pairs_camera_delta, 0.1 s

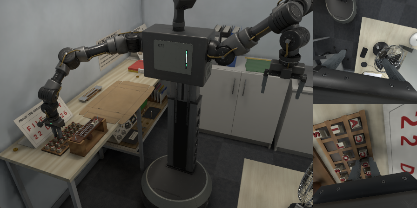R -592 189 1518, 2 85 53, -93 -18 32, 25. L 472 -44 964, 2 85 52, 91 20 -36, 110. Base. Camera 976, -2 -85 -52

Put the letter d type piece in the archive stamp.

R: position x=+0 y=+0 z=+0 rotation rx=-0.1 ry=+0.0 rz=+0.0 grip=-17 | L: position x=+0 y=+0 z=+0 | base forward=+0 left=+0 turn_left=+0.0
